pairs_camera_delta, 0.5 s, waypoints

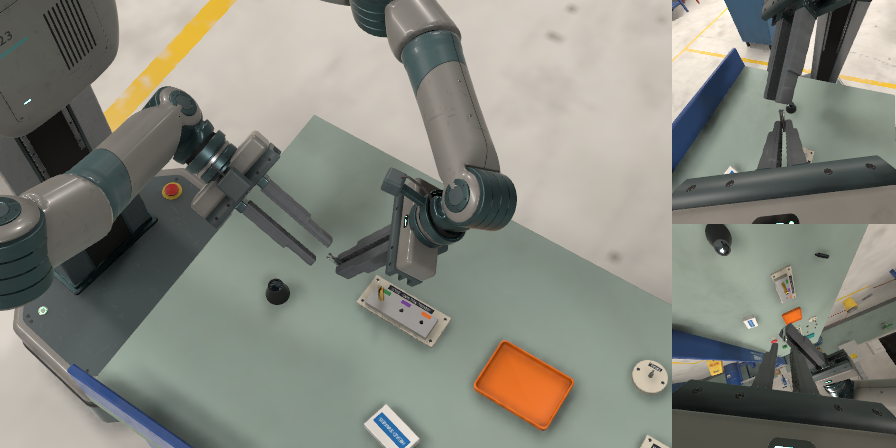R -28 31 1348, 74 65 17, 67 -72 -18, 23. L 17 57 1380, -60 33 73, 13 -85 50, 8. Camera 1390, -6 -49 -87

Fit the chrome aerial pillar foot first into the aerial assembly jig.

R: position x=+17 y=+13 z=+17 rotation rx=-0.3 ry=-0.3 rz=+0.0 grip=-23 | L: position x=-1 y=+0 z=+0 rotation rx=+0.0 ry=-0.1 rz=+0.1 grip=-8
